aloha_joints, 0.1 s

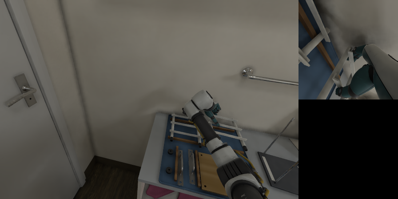R joints 33 50 75 -4 -91 9, 410 -706 86, -54 -44 -72, 71 -70 -10, 72, tips 16 3 125, 23 88 126, 6 92 125, -10 42 56, -22 41 51. Torso joints 228. Base. Head -33 26. Camera 141 -56 563, 68 -49 -54, -54 -84 8
[0.567, 0.866, 1.317, -0.068, -1.582, 0.156, 0.75, 0.016, 0.003, 0.125, 0.023, 0.088, 0.126, 0.006, 0.092, 0.125, -0.010, 0.042, 0.056, -0.022, 0.041, 0.051, 0.228, 0.000, 0.000, 0.000, -0.574, 0.453]

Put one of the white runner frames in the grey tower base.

[0.619, 0.885, 1.398, -0.016, -1.674, 0.130, 0.60, 0.016, 0.031, 0.123, 0.023, 0.079, 0.127, 0.006, 0.077, 0.123, -0.011, 0.042, 0.056, -0.021, 0.041, 0.052, 0.228, 0.000, 0.000, 0.000, -0.574, 0.453]
